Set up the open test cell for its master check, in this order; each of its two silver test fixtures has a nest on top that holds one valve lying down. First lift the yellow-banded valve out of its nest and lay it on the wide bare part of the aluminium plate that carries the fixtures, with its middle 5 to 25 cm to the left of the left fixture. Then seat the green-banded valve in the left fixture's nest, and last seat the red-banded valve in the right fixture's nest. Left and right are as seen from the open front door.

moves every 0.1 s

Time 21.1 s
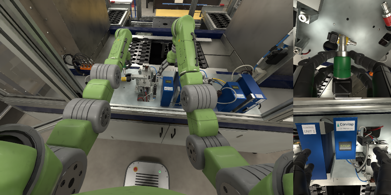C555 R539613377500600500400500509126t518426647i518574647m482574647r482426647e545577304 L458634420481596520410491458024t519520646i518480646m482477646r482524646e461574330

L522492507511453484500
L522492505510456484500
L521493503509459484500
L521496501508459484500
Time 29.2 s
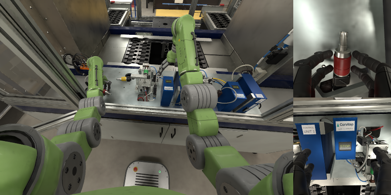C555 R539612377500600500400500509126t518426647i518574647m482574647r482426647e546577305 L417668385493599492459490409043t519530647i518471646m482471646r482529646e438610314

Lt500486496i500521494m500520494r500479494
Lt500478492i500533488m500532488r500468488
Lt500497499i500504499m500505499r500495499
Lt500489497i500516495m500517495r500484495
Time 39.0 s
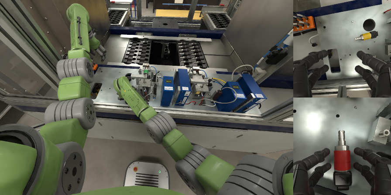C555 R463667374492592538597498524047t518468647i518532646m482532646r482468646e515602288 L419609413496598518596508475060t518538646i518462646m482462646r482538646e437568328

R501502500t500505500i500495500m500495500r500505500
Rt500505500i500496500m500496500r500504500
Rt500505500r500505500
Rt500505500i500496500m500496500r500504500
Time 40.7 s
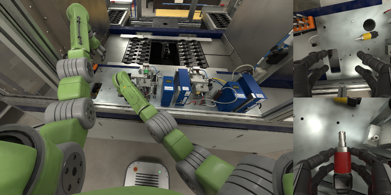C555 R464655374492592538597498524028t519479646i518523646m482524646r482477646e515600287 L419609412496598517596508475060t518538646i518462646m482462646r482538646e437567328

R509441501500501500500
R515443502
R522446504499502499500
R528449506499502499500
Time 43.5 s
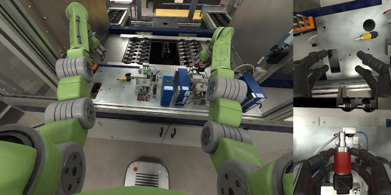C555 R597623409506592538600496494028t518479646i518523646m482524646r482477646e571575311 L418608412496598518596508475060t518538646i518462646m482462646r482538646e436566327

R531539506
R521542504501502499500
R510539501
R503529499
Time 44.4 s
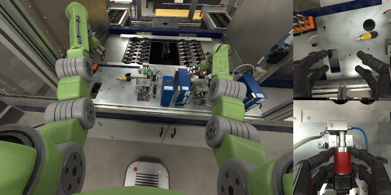C555 R605642412507592538600495491028t518479646i518523646m482524646r482477646e576581314 L418608412496598518596508475060t518538646i518462646m482462646r482538646e436566327

hold
R498498496
R497498495
hold
hold
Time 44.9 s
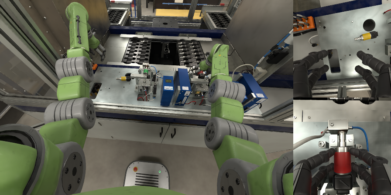C555 R605642411507592538600495491028t518479646i518523646m482524646r482477646e576582313 L418608412496598518596508475060t518538646i518462646m482462646r482538646e436566327

hold
hold
R500503497
R500507497501500501500
R500510497
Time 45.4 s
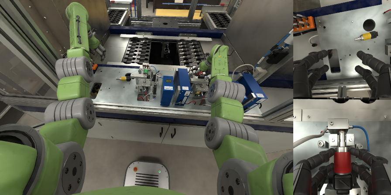C555 R605644411507592539600496491028t518479646i518523646m482524646r482477646e576583313 L418608412496598518596508475060t518538646i518462646m482462646r482538646e436566327

R500510497
R499509497
R499509497t500519493i501469486m501468486r501531486
R499507497
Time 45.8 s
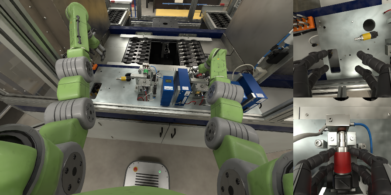C555 R605649411507592539600496491028t518479646i518523646m482524646r482477646e576584313 L418608412496598518596508475060t518538646i518462646m482462646r482538646e436566327

R500506497t500515495i501476490m501475490r501524490
R500502497t500505499i500492498m500491498r500509498
Rt499500500i500501500m500501500r500499500
Rt500499500i500501500m500501500
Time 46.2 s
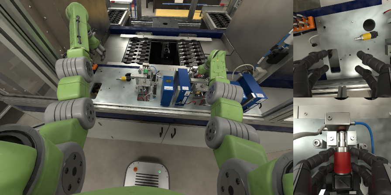C555 R605650412507592539600496491031t519477646i518524646m482526646r482475647e576585314 L418608412496598518596508475060t518538646i518462646m482462646r482538646e436566328

Rt500499500i500501500m500501500r500499500
Rt500498500i500501500m500501500r500498500
Rt500494500i500505500m500505500r500495500
Rt500492500i500507500m500506500r500495500
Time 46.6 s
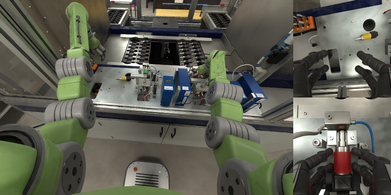C555 R605651412507592539600496491040t519472646i518528646m482529646r482472646e576585313 L418608412496598518596508475060t518538646i518462646m482462646r482538646e436566327

R499499497m500504500r500496500
Rt500498500i500502500m500501500r500497500
hold
Rr500498500
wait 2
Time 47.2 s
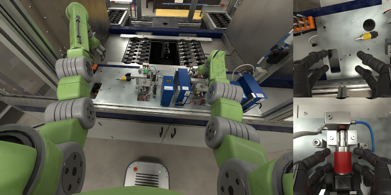C555 R605651412507592539600496491047t519469646i518532646m482532646r482468646e576585313 L418608412496598518596508475060t518538646i518462646m482462646r482538646e436566327

R500487497t500499500r500498500
R500474497
R499459496r500499500
R499452493t500497500i500503500m500503500r500498500
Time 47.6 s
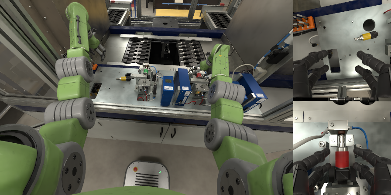C555 R605639411507592539600496491048t519468646i518532646m482532646r482467646e576583312 L418608412496598517596508475060t518538646i518462646m482462646r482538646e436566327

R498448489t500491500i500509500m500509500r500492500
R499450486
R499456485
R499465486
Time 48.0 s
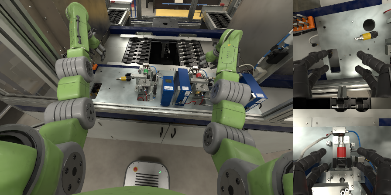C555 R605620406507592540600496491065t519459646i518540646m482540646r482460646e576578310 L418608412496598518596508475060t518538646i518462646m482462646r482538646e436566328

R499481491
R500492496
hold
hold
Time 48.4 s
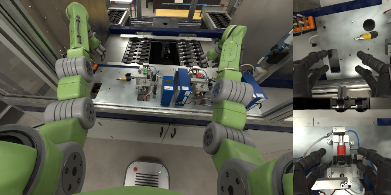C555 R605617405507592539600496491065t519459646i518540646m482540646r482459646e576576309 L418608412496598517596508475060t518538646i518462646m482462646r482538646e436566328

R499499498
hold
hold
hold
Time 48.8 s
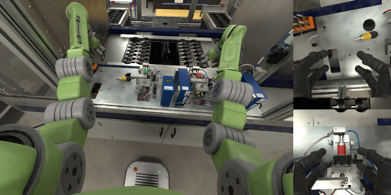C555 R604617405507592539600496491065t519459646i518540646m482540646r482459646e575576309 L418608412496598518596508475060t518538646i518462646m482462646r482538646e436566328

hold
hold
hold
hold
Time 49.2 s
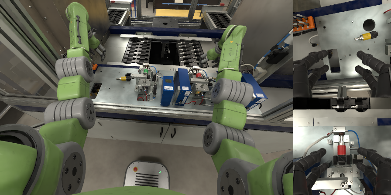C555 R604617405507592539600496491065t519459646i518540646m482540646r482459646e575576309 L418608412496598518596508475060t518538646i518462646m482462646r482538646e436566327

hold
hold
hold
hold
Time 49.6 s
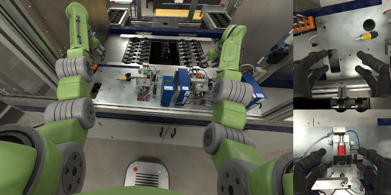C555 R604617405507592539600496491065t519459646i518540646m482540646r482459646e575576309 L418608412496598518596508475060t518538646i518462646m482462646r482538646e436566327

done
